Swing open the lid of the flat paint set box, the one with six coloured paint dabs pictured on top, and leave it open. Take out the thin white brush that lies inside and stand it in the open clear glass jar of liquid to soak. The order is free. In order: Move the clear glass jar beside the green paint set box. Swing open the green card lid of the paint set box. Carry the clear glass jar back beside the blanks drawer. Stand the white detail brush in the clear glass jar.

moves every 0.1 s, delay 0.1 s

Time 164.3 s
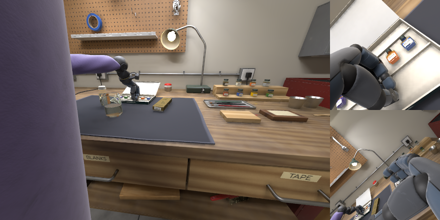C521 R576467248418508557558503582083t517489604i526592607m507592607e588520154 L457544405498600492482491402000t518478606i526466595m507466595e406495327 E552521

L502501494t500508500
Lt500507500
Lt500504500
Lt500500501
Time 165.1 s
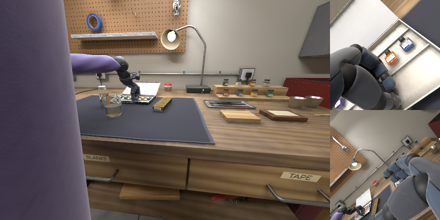C521 R576467248418508557558503582083t517489604i526592607m507592607e588520154 L458544403498600491482491402002t518484607i526466595m507466595e405495326 E552521

Lt501491499
Lt500491498
Lt499495498
hold
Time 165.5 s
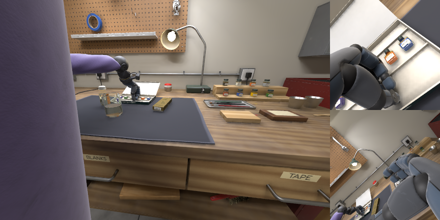C521 R576467248418508557558503582083t517489604i526592607m507592607e588520154 L458544403498600491482491402000t518478606i526466595m507466595e405495327 E552521

Lt498501499
L499500498t499502499
L499497498t498504500
L499495499t498506501
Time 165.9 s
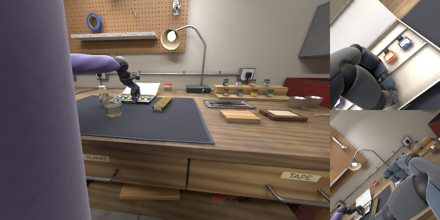C521 R576467249418508557558503582083t517489604i526592607m507592607e588520154 L458544403498600491482491402000t518478605i526466595m507466595e405495326 E552521

L500493500t499504501
L500493502t500499501
L499496504t500497500
L499498505
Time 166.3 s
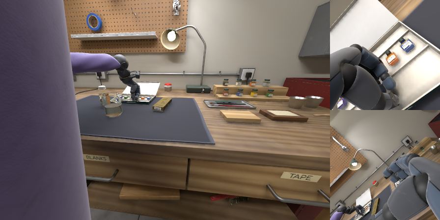C521 R575467248418508557558503582083t517489604i526592607m507592607e588519154 L458543405498600491482491402000t516481606i526466595m507466595e406495327 E552521

L500500503
L500501500t500499500
L499500499
hold
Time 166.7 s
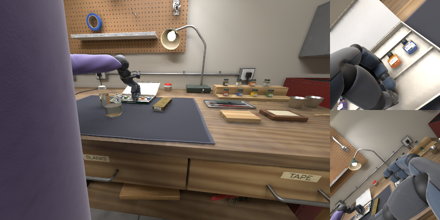C521 R575467248418508557558503582083t517489604i526592607m507592607e588519154 L458543406498600491482491402000t516479606i526466595m507466595e407497327 E552521

L499499498
hold
hold
L500498499
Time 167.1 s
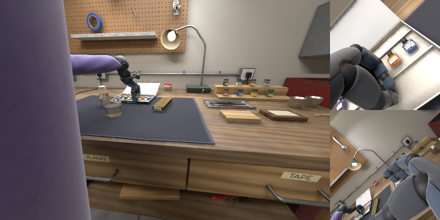C521 R575467248418508557558503582083t517489604i526592607m507592607e588519154 L458544406498600491482491402000t516479606i526466595m507466595e407496327 E552521

hold
hold
L499498500
L498498501
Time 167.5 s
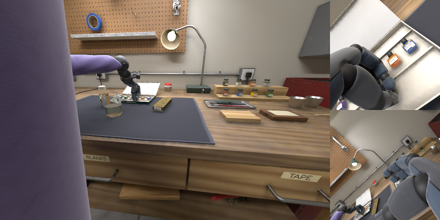C521 R575467248418508557558503582083t517489604i526592607m507592607e588519154 L458544406498600491482491402000t516479606i526466595m507466595e408497327 E552521

L498499501
L499499500
hold
hold
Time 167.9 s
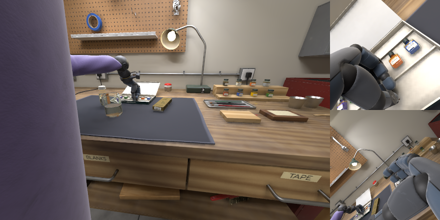C521 R575467248418508557558503582083t517489604i526592607m507592607e588519154 L458544407498600491482491402000t516479606i526466595m507466595e408497327 E552521

L500498498
L501498498
L501499497
hold
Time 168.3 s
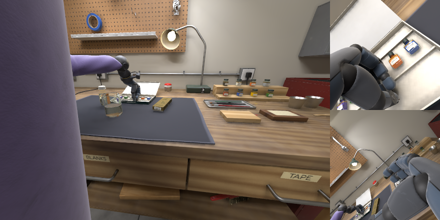C521 R575467248418508557558503582083t517489604i526592607m507592607e588519154 L458544407498600491482491402000t516479606i526466595m507466595e408497327 E552521

L499500498
Lt501500500
L498500499t501501500
L496500499t501503500
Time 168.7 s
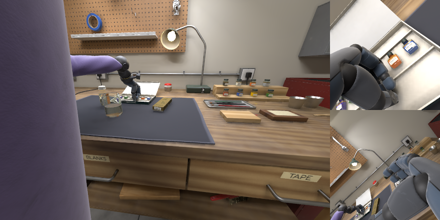C521 R575467248418508557558503582083t517489604i526592607m507592607e588520154 L458544407498600491482491402000t517479606i526466595m507466595e408497327 E552521

L495500500t501504501
L494500500t500506501
Lt500504501
hold
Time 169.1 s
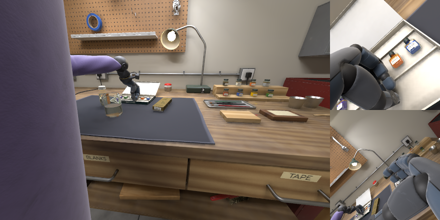C521 R576467248418508557558503582083t517489604i526592607m507592607e588520154 L456544407499600491482491402000t518481606i526466595m507466595e407497327 E552521

hold
Lt500501501
Lt500500501
L493500501t500499501
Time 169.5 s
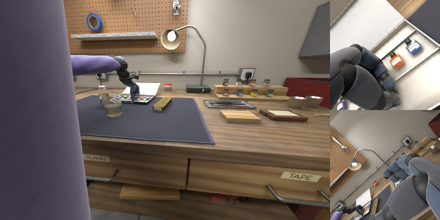C521 R576467248418508557558503582083t517489604i526592607m507592607e588520154 L456544407498600491482491402000t517482607i526466595m507466595e407497327 E552521

L483500505t500499500
L480500506t500500499
Lt498500498
Lt498501498
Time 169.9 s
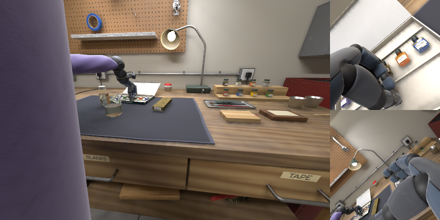C521 R575467248418508557558503582083t517489604i526592607m507592607e588520154 L451544410499600491482491402000t519481607i526466595m507466595e406495327 E552521

Lt497500498
hold
Lt499499500
Lt500497501
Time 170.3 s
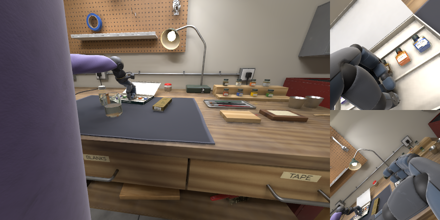C521 R576467248418508557558503582083t517489604i526592607m507592607e588520154 L450544410498600491482491402000t517481605i526466595m507466595e406495327 E552521

Lt501492501
Lt502489500
L499499499t502491500
Lt501497501
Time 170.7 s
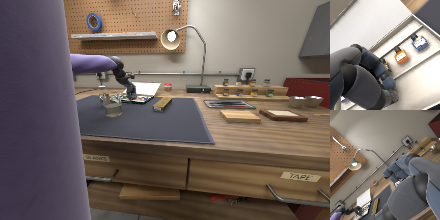C521 R576467248418508557558503582083t517489604i526592607m507592607e588520154 L450544410498600491482491402000t517474606i526466595m507466595e406495327 E552521

Lt500505501
Lt499513501
Lt498519500
Lt499520499
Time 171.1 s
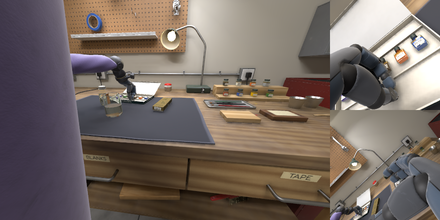C521 R576467249418508557558503582083t517489604i526592607m507592607e588520154 L450544410498600491482491402000t517479607i526466596m507466596e406495327 E552521

Lt499515498
Lt501506498
Lt501496499
Lt501495500
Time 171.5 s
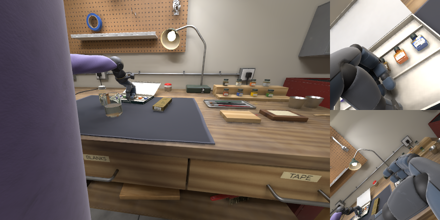C521 R575467248418508557558503582083t517489604i526592607m507592607e588520154 L450544410498600491482491402012t516494605i526466596m507466596e406495327 E552521

Lt501497499
hold
hold
hold
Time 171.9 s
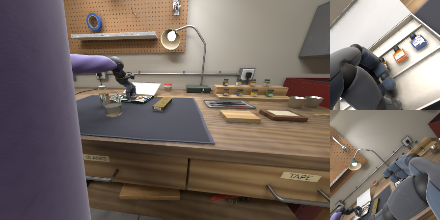C521 R575467248418508557558503582083t517489604i526592607m507592607e588519154 L450544410498600491482491402008t517490604i526466596m507466596e406495327 E552521

L499495498
L501492498
L508487497502500499500
L515484495504500499500
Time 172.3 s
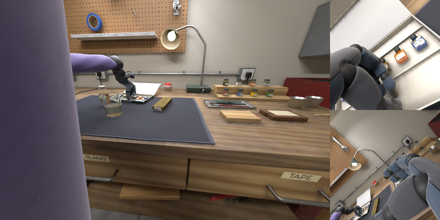C521 R575467248418508557558503582083t517489604i526592607m507592607e588519154 L451543410499600492482492402008t517490604i526466596m507466596e406494327 E552521

L520486495506500499500
L522491495507500499500
L520495495507500499500
L517497495506500499500
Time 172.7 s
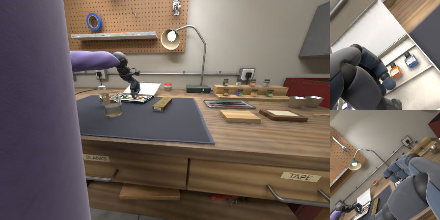C521 R576467249418508557558503582083t517489604i526592607m507592607e588520154 L460538408500600501482501402008t517490604i526466596m507466596e406495327 E552521

L515498495505500499500
L514499496505500499500
L512500497505500499500
L510500497504500499500
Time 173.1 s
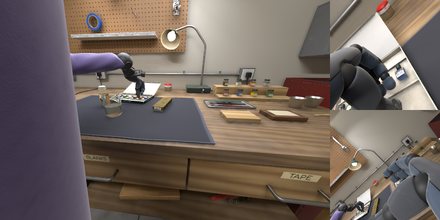C521 R575467248418508557558503582083t517489604i526592607m507592607e588519154 L466538407501600509482509402008t517490604i526466596m507466596e408498327 E552521

L508502497503500499500
L507504497503500499500
L506505498
L504505498
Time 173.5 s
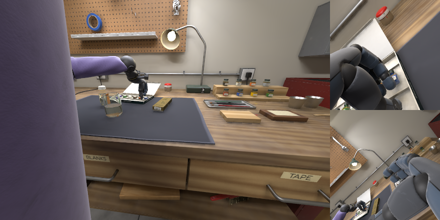C521 R575467248418508557558503582083t517489604i526592607m507592607e588519154 L470540407502599513483514402008t517490604i526466596m507466596e409501327 E552521

L502503498
hold
hold
hold
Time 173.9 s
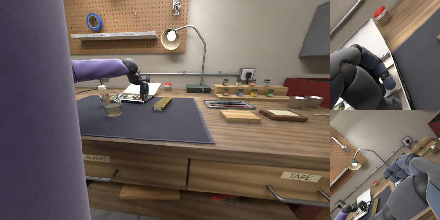C521 R575467248418508557558503582083t517489604i526592607m507592607e588519154 L471541407502599513483514402008t517490604i526466596m507466596e410502326 E552521

L500499501
L502500503
L505500501
L507499498
L507499497
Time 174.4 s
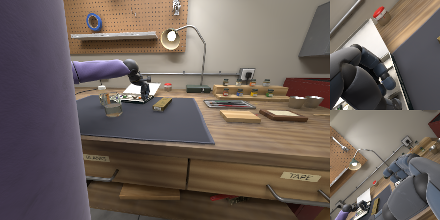C521 R576467249418508557558503582083t517489604i526592607m507592607e588519154 L473542408502599513483514402008t517490604i526466596m507466596e412503327 E552521

L507498497
L508498497
L508499497
L508498498
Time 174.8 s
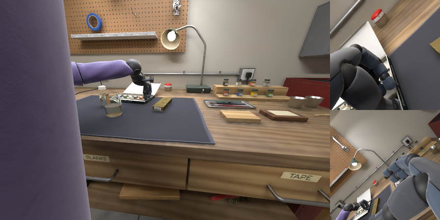C521 R575467248418508557558503582083t517489604i526592607m507592607e588519154 L476542407502599513482514402008t517490604i526466596m507466596e415505327 E552521

L508498497
L508499497
L507498497
hold
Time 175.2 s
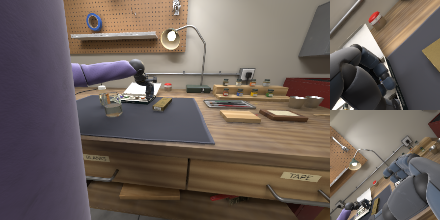C521 R575467248418508557558503582083t517489604i526592607m507592607e588519154 L480542407502599513482514403008t517490604i526466596m507466596e417507328 E552521

hold
hold
L503499498
L506499497
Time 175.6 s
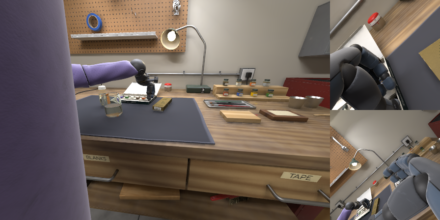C521 R575467248418508557558503582083t517489604i526592607m507592607e588519154 L480542407502599513482514403008t517490604i526466596m507466596e418507328 E552521

L508498496
L508498496
L507499496
L507499495
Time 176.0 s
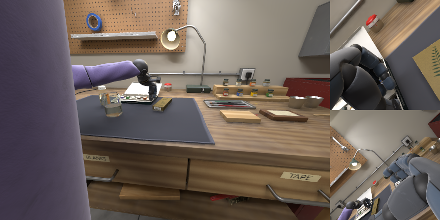C521 R576467248418508557558503582083t517489604i526592607m507592607e588519154 L484542406502599513482514403008t516490604i526466596m507466596e420508328 E552521

L508498495
L507498496
L504498498
hold
